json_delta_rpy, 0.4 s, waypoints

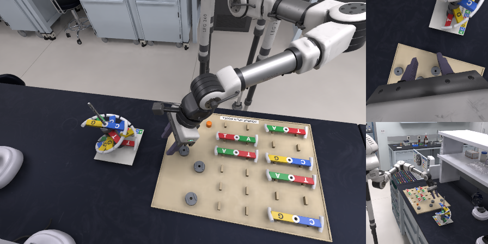R 767 -197 141, 23 -47 -85, -89 -45 1, 49. Base. Camera 1009 -79 668, -52 -14 -84, -17 98 -6

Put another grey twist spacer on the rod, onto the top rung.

{"arm": {"position": {"x": 17.3, "y": 99.7, "z": -74.3}, "rotation": {"roll": -7.8, "pitch": -3.8, "yaw": 19.5}}, "base": {"forward": 0.0, "left": 0.1, "turn_left": 0.0}}
